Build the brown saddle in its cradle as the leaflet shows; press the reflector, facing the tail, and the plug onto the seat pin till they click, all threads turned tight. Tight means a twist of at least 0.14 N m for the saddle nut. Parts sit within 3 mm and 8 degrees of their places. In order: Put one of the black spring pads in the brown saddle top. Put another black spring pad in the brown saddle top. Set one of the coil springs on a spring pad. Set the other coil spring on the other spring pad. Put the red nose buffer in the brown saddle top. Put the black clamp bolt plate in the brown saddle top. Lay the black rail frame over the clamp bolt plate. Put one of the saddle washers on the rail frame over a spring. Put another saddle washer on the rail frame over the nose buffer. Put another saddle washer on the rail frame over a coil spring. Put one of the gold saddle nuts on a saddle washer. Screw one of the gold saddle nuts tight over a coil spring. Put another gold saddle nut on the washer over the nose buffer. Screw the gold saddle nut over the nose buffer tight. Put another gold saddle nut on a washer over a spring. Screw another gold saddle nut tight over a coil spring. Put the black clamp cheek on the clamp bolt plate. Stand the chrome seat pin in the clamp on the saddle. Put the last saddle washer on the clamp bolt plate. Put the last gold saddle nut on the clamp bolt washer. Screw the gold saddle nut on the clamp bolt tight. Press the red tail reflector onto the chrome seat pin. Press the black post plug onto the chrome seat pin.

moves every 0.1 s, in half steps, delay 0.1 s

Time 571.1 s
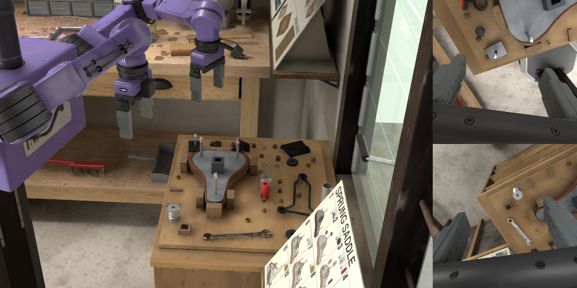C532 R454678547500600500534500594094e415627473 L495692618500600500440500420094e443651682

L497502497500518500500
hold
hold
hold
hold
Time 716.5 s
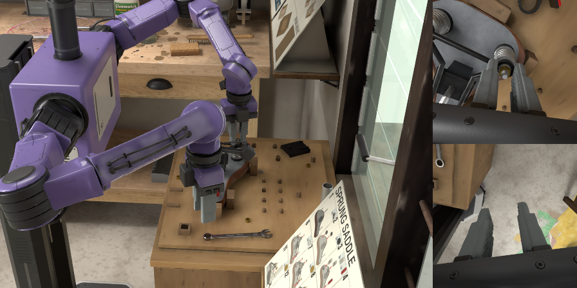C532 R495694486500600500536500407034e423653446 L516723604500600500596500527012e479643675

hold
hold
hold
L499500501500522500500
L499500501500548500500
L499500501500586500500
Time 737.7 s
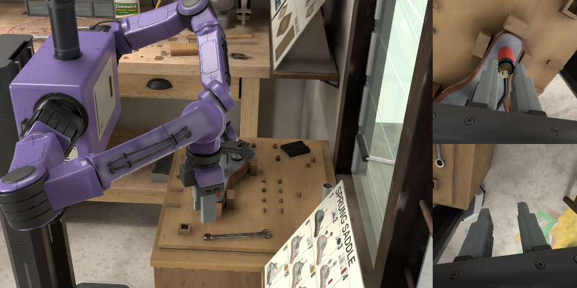C532 R495694486500600500536500407034e423653446 L501722561500600500405500469021e488640639

L500500500500336500500
L500500500500338500500
L500500500500338500500
L500498500500338500500
L499498501500338500500e499498499
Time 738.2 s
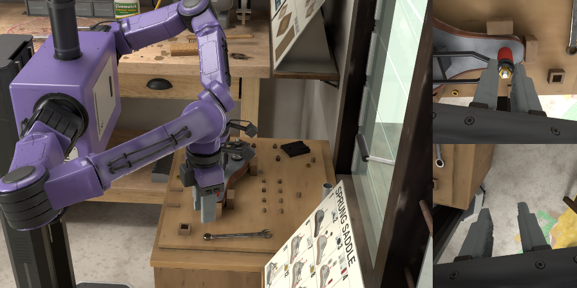C532 R495694486500600500536500407034e423653446 L501722560500600500484500401021e488640639

L499500501500338500500
L500500503500338500500
L500500500500338500500
L500500500501342501500
L500500500501362501500
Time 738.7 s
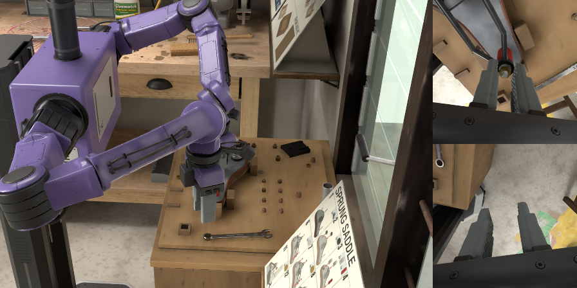C532 R495694486500600500536500407034e423653446 L501722561500600500580500440021e488640639

L500500500501388501500
L500500500500428500500
L500500500500462500480
hold
hold
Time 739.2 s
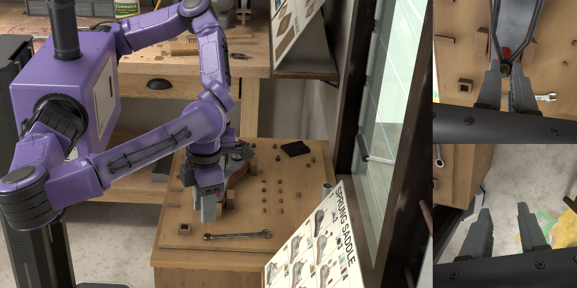C532 R495694486500600500536500407034e423653446 L501722561500600500600500496013e488641639

hold
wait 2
L499500501500524500500
L499500501500552500500
L499500501500592500500
L500500500500624500500
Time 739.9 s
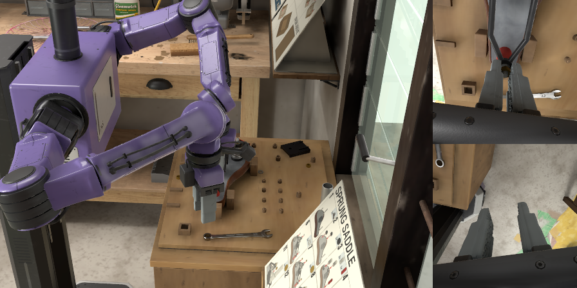C532 R495694486500600500536500407034e423653446 L501722561500600500598500482012e488641639

L500500500500646500500
L500500500500656500500
L500500500500660500500
L500500500500662500500e497490497
L499500501500662500500
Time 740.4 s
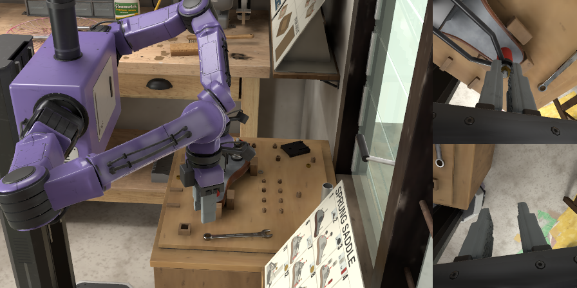C532 R495694486500600500536500407034e423653446 L501722560500600501540501408012e488641639

L499500501500662500500
L499500501500662500500
L500500500500662500500
L501500501499662501500
L501500501499662501500
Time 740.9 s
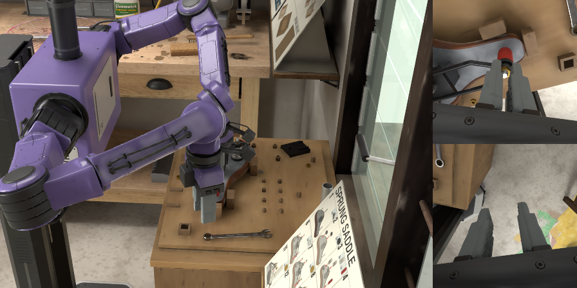C532 R495694486500600500536500407034e423653446 L501722560500600500437501422012e488640639

L501500501500662500500
L501500501500662500500
L500500503500662500500
L499500501500662500500
L499500501500662500500
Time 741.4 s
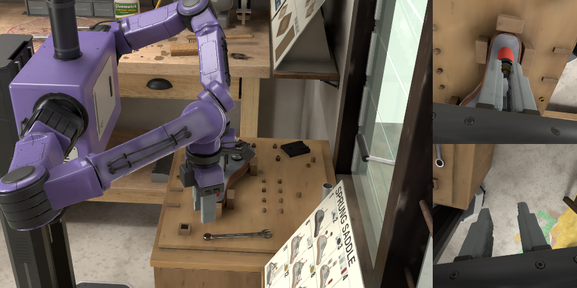C532 R495694486500600500536500407034e423653446 L501722560500600500402500519012e488640639

L499500501500662500500
L500500500500662500500
L500500500500662500500
L500500500500664500500
L500500500500660500500
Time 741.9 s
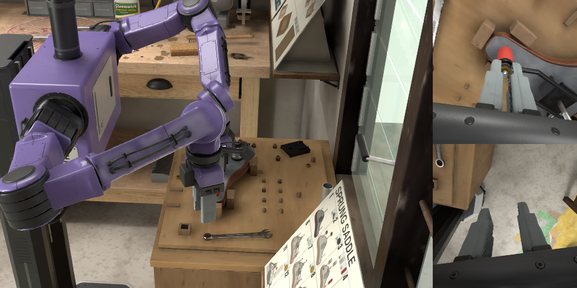C532 R495694486500600500536500407034e423653446 L501722561500600500472500596012e488640639

L500500500500638500500
L500500500500610500500
L500500500500570500500
L500500500500538500500
hold
